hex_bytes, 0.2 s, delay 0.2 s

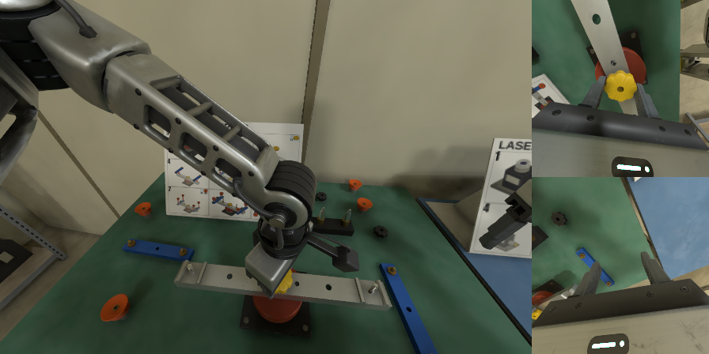R 434 283 165, 0 100 0, 92 0 -40, 70. L 23 346 148, 0 100 0, -62 0 -79, 50. Base. Head 5 38. Camera 453, 0 61 79, 100 0 0

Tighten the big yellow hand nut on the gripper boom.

8008008008008008005D4800800800805802D28AEE800800800800800
